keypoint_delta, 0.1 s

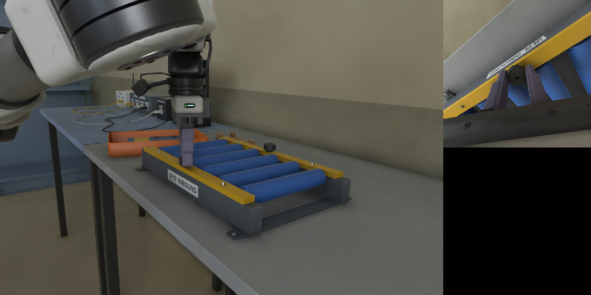R -65 169 608, 0 100 0, -21 0 98, 27. Base. Camera 1043, 0 24 97, 100 -2 0

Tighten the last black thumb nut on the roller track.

R499500501497500509507500487
